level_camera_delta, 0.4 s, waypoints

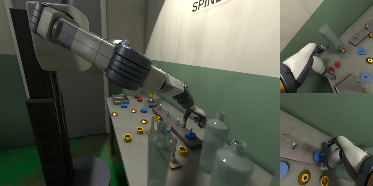R 288 346 576, 0 100 1, 99 0 15, 76, tips 15 1 124, 24 92 126, 6 92 126, -10 41 61, -22 40 56. L -26 133 1095, 0 100 0, -99 0 -15, 96, tips 15 12 123, 21 -106 124, 4 -106 125, -13 -107 122, -28 -104 102. Base. Camera 1166, 1 30 95, 100 -4 0

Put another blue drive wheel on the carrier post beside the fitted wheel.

R491458507500512501498t500501500i500500500m500500500r500501504l501499503 L500500500t500500500 B500500500
